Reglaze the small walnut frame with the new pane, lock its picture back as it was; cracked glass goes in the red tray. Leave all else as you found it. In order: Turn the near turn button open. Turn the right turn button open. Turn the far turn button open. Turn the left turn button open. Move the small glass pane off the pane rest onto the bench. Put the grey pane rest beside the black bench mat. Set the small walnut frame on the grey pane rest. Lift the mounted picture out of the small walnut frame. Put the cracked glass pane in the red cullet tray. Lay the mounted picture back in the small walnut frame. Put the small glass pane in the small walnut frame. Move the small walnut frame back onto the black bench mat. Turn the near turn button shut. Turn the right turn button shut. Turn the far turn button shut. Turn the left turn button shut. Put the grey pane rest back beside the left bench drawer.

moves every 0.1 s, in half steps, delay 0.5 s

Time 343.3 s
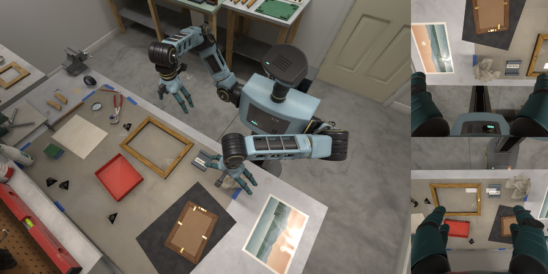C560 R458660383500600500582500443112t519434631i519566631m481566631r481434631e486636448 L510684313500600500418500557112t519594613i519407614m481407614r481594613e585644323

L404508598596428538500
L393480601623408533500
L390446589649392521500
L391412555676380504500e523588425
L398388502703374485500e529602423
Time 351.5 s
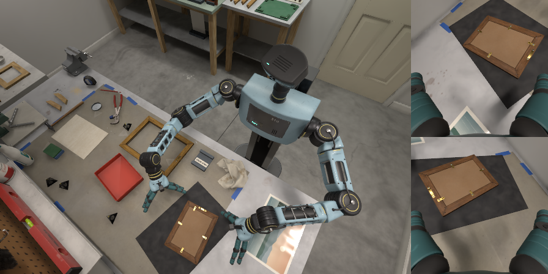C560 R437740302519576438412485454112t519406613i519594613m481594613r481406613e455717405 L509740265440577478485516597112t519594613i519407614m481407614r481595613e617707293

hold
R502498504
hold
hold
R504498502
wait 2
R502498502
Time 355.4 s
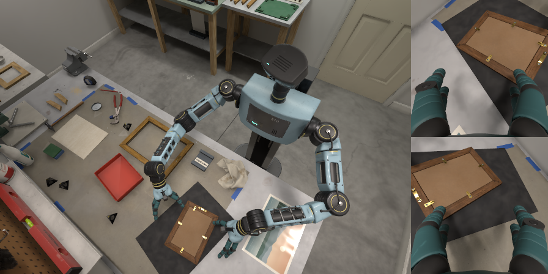C560 R441752294518577438412484455112t519434631i519566631m481566631r481434631e459721400 L500753265439576478485516598112t519566631i519434631m481434631r481566631e608713294

R530508539508476496500r500491497 L480506555508538490500r500510497
R534510552510472494500r500487496 L479508565508544490500r500515495
R533510560510470492500r500482494 L479508571510546490500r500520493
R535510560510468492500r500479493 L479510575510548494500r500524492
R537512560510468492500r500477492 L479508575512548497500r500525491
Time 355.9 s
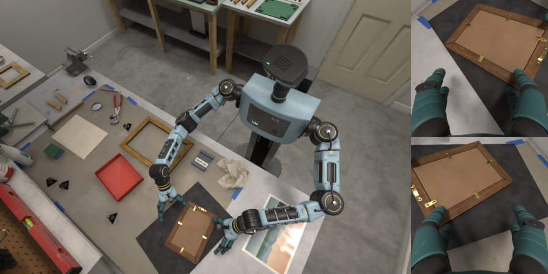C560 R446756295520578440414484451112t519434631i519566631m481566631r481444634e460723400 L497756269440579484493515599112t519566631i519434631m481434631r481554634e605714295

R540512558508468490500r500476491 L477508575514548501500r500522491
R540510556506468490500r500478490 L477504571514546503500r500514493
R536506552505472488500 L481502565514544505500r500504498
R530502547504476490500 L485500557514538507500r500497502
R518502539504482492500r500501500 L494500542512528507500r500493503
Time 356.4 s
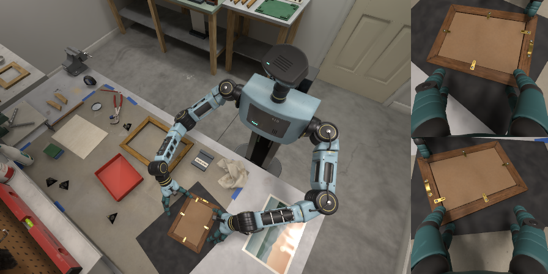C560 R451757306534581452426491433112t519434631i519566631m481566631r481441634e458723404 L495758281446583509527508596112t519566631i519434631m481434631r481566631e599714296

R507496528502488494500r500505502 L501498524508518504500r500490505
R495482520r500508504 L510482508m500502501r500490505
R489466518r500510505 L514466497m500503501r500492504
R489454514r500509504 L516454493m500503501
R494454510r500506503 L514454495m500501500r500497501
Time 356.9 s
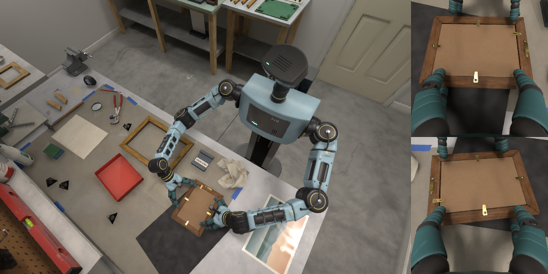C560 R457759316547580463441498420112t519434631i519566631m481566631r481421625e457725408 L491759293450580532554501584112t519566631i519434631m481432631r481578626e592716299

R498464504 L508464496
R500478502 L504476498
R500488502
hold
hold
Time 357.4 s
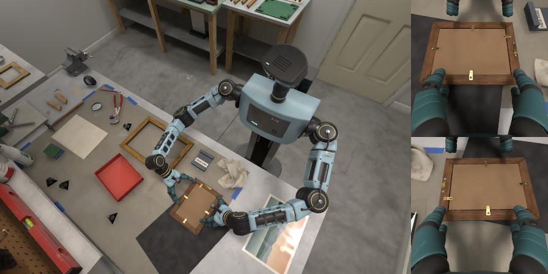C560 R456753320549580465442499418112t519434631i519566631m481566631r481432630e456723410 L493753294450579535557500582112t519566631i519434631m481435631r481567631e593715298

hold
hold
R512498501502508500500 L504482502t500488500i500512500m500512500r500488500
R526496501506520500500 L506464500
R546494500508536498500e495508532 L516438499t500489499i500511499m500511499r500489499e509470488
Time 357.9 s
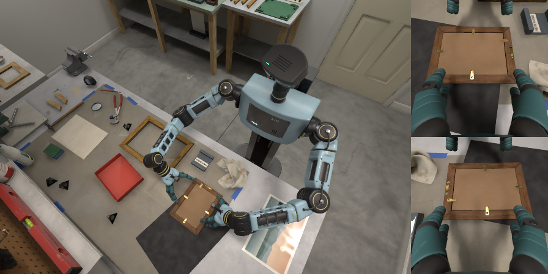C560 R455751320549579465443500418112t519434631i519566631m481566631r481434631e456722409 L493750293450579535557500582112t519566631i519434631m481434631r481566631e593713297

R564492501510552496500 L530424493500496500500t500490499i500510499m500510499r500490499
R578492499510562494500 L561430485498492498500t500488500i500511500m500511500r500489500
R586490500510568490500 L591444476498486496500t500487500i500512500m500512500r500488500
R588490498509570488500 L616464467498484496500t500488500i500512500m500512500r500488500
R590490498507572486500 L628474464500482496500t500488500i500512500m500512500r500488500
R588490498503572484500 L634480462500480496500t500488500i500512500m500512500r500488500
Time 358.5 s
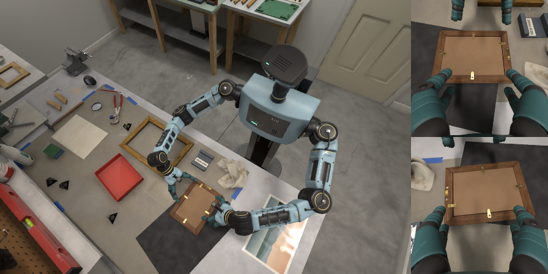C560 R460750319543581460430503429112t519434631i519566631m481566631r481434631e455723414 L495743293450580535557500582087t519551631i519448631m481448631r481552631e595710296

R588490500499572482500 L636482462500480496500t500488500i500512500m500512500r500488500e626486508
R586492500497570482500 L636482462498480496500t500488500i500512500m500512500r500488500
R582494500495566480500 L636480462498480496500t500495500i500512500m500512500r500488500
R570500499493556482500 L636480462500480496500t500496500i500506500m500505500r500495500
R552508500493542486500 L634482462500480496500i500505500m500505500r500495500
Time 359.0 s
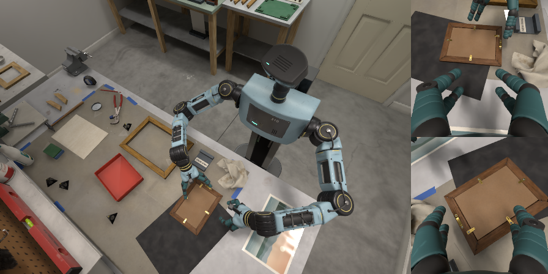C560 R477749319526582448405511470112t519434631i519566631m481566631r481434631e455726420 L515735286448581528547500588050t519531631i519465631m481466631r481535631e616708293

R532516501494526490500 L632482464500482498500t500494499i500507498m500507498r500493498
R516518503 L626482465500482498500t500499500i500502500m500502500r500497500
R506514502 L603486472500486498500
L575488479500488498500
L547494488
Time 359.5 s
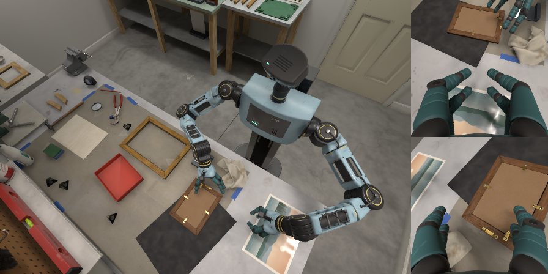C560 R491748318511577438403523511112t519434631i519566631m481566631r481434631e459732419 L542731278446582519534500594025t519520631i519479631m481479631r481522631e640704298

L524496495
hold
hold
L502498502
hold
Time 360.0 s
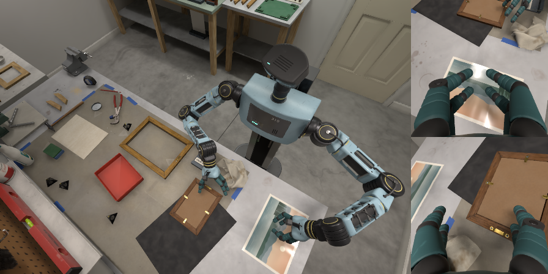C560 R493751318510576436405525516112t519434631i519566631m481566631r481434631e460734420 L561728273445582514524500597022t519519631i519481631m481481631r481519631e654699306

hold
hold
hold
R498498502 L498500504
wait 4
R500502504
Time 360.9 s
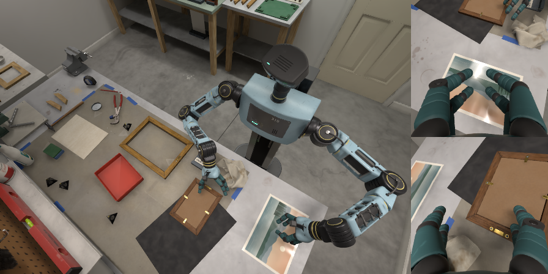C560 R493751318510576436405525516112t519434631i519566631m481566631r481434631e460734420 L563728272445582513524500597022t519519631i519481631m481481631r481519631e655699307

R500504504
R500508504
R500510502
R500512502500500502500
R500512502
R500510504
R500498502
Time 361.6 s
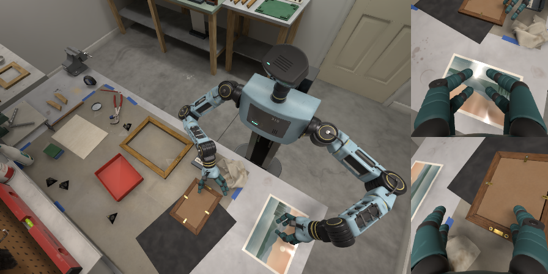C560 R493751318510576436405525516112t519434631i519566631m481566631r481434631e460734420 L562728272445582513524500597022t519519631i519481631m481481631r481519631e655699306

R500498502
hold
hold
hold
hold
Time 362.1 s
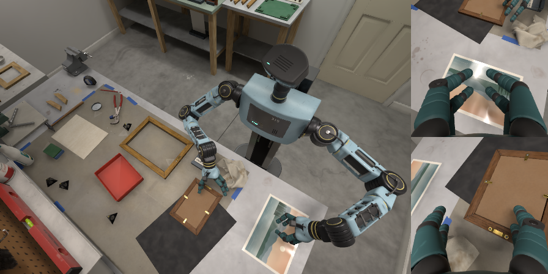C560 R493753318509576436404524516112t519434631i519566631m481566631r481434631e461735420 L563728272445582513524500597022t519519631i519481631m481481631r481519631e655699306

hold
R500498504500500498500
R498496504
R492496508
R483496511
R479498515
R479498517
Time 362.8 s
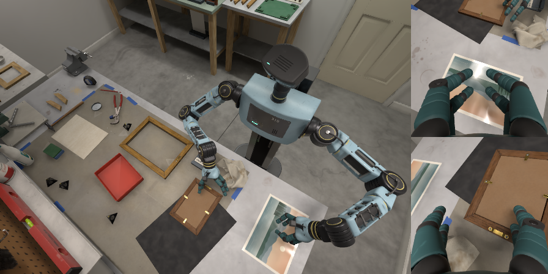C560 R493753318509576436404525516112t519434631i519566631m481566631r481434631e461735420 L562728272445582513524500597022t519519631i519481631m481481631r481519631e655699306

R485500517
R489500518
R493500520
R497500520m500502500
R499500516
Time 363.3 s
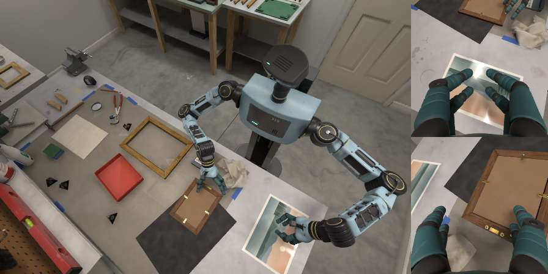C560 R490752320510577436405525516112t519434631i519566631m481565631r481434631e460734423 L562728272445582514524500597022t519519631i519481631m481481631r481519631e655699306

R499498512m500502499
R500490506
R496484500
R479484477
R458488450
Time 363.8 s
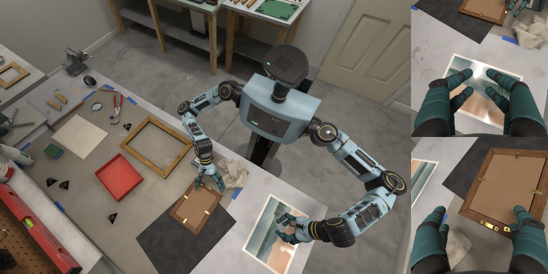C560 R489752323510576436405525516112t519434631i519566631m481566631r481434631e459733427 L562728272445582514524500597022t519519631i519481631m481481631r481519631e655699306

R441494431m500499500
R433498421500502500500
R429498419
R433498423
R452498446
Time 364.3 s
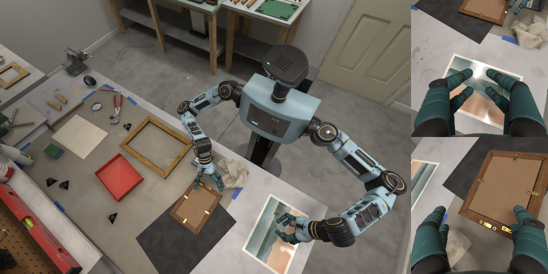C560 R486750320510577436405525516112t519434631i519566631m481567631r481434631e459732424 L562728273445582513524500597022t519519631i519481631m481481631r481519631e655699306

R473500471
R488508491
R498514500
R508514510
R515510517e497500514
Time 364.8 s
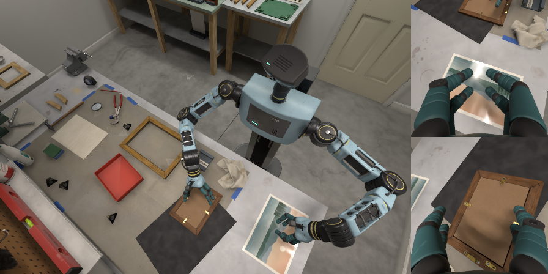C560 R474750305510577437405526516112t519434631i519566631m481566631r481434631e460731412 L562728272445583513524500597022t519519631i519481631m481481631r481519631e655699307

R517504521
R513500523
R507500522m500500501
R503498522
R499500520m500500501
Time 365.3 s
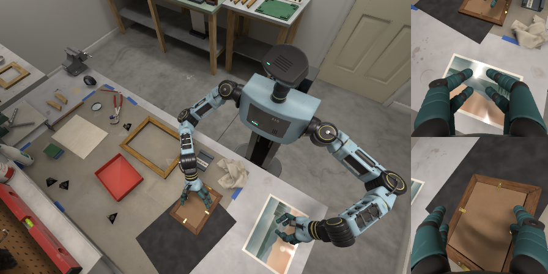C560 R473752304509577436405525517112t519434631i519566631m481566631r481434631e460732412 L562728272445582513524500597022t519519631i519481631m481481631r481519631e655699307

R497500520
R497500516
R498498510m500501499
R498490506
R498484496m500503498
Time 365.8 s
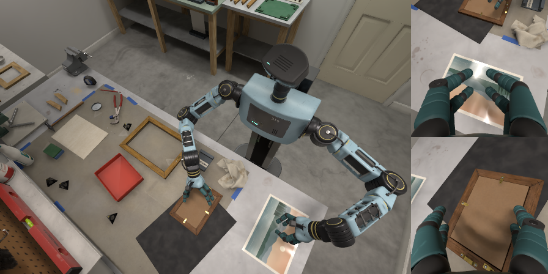C560 R475752308509577436405525517112t519434631i519566631m481565632r481434631e459731416 L562728272445582514524500597022t519519631i519481631m481481631r481519631e655699307

R502484462m500504498
R505490422m500502499
R509494390
R509496376m500499500
R512498372
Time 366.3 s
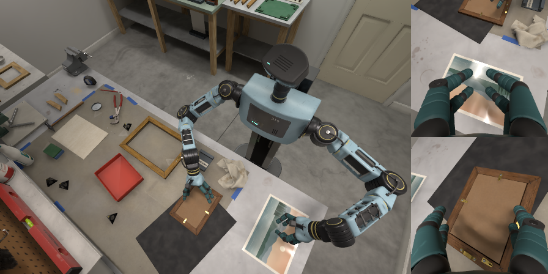C560 R474751309509577436405525517112t519434631i519566631m481565632r481434631e459731417 L562728272445582514524500597022t519519631i519481631m481481631r481519631e655699307

R511496380
R510496414
R504498452
R501506482
R498514498
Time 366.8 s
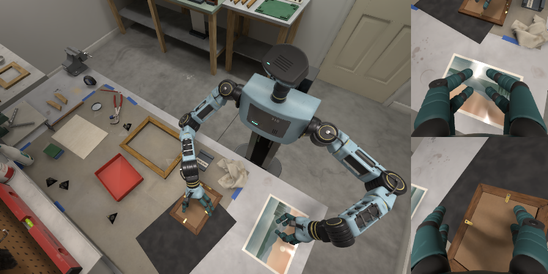C560 R475750290510577437405526517112t519434631i519566631m481566631r481434631e465729398 L562729272445583513524500597022t519519631i519481631m481481631r481519631e655699306

R492514510
R485508515
R485502515
R491500512m500501500
Rm500502500
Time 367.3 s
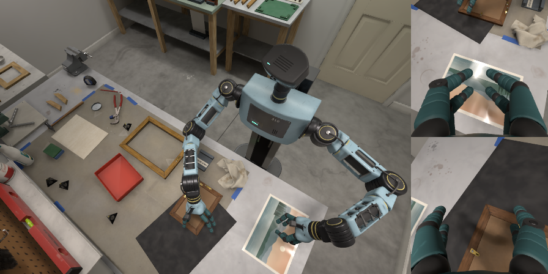C560 R476751278509577437405525517112t519434631i519566631m481566631r481434631e470726388 L562728272445582513524500597022t519519631i519481631m481481631r481519631e655699307

hold
hold
Rm500502499
R496500504m500502499
R490498506500498500500
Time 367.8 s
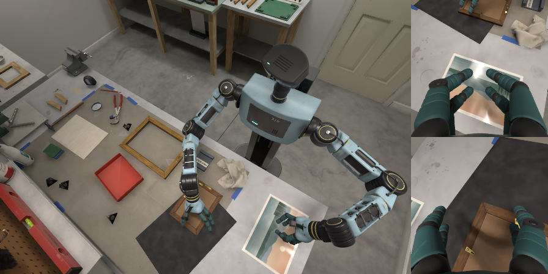C560 R475752280509577436405525517112t519434631i519566631m481565631r481434631e469727390 L562728272445582513524500597022t519519631i519481631m481481631r481519631e655699307

R484498507m500503499
R482498507
R480498505
R480498501
R484500499m500504498
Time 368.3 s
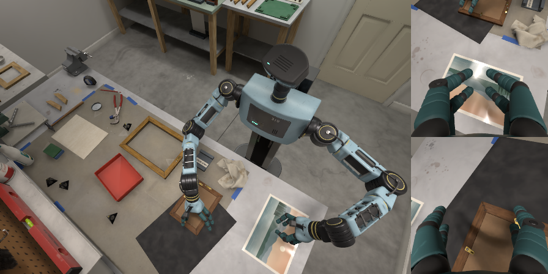C560 R474752280509577437405525517112t519434631i519566631m481565631r481434631e469727390 L562728272445582513524500597022t519519631i519481631m481481631r481519631e655699307

R490500500m500505498
R494496502
R496488502m500506498
R514482509m500506498e492494504
R551484522m500506498
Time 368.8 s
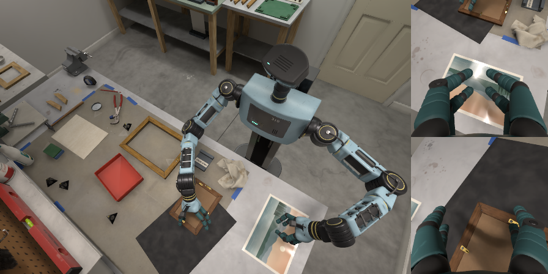C560 R471752281510577437405525516112t519434631i519566631m481564632r481434631e468727390 L563728272445582513524500597022t519519631i519481631m481481631r481519631e655699307

R591490536m500500499
R614496545m500497501
R622498549
R624498549
R608500543
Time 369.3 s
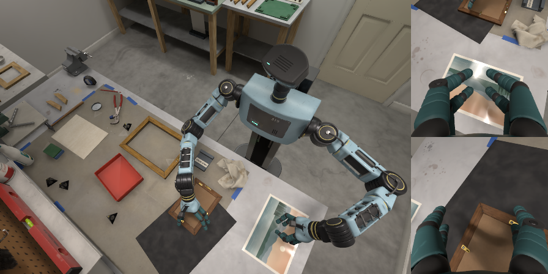C560 R472751281509577437405525516112t519434631i519566631m481569630r481434631e467726391 L562729272445582514524500597022t519519631i519481631m481481631r481519631e655699307

R573500529
R537502516
R514512509
R500516500
R490512492
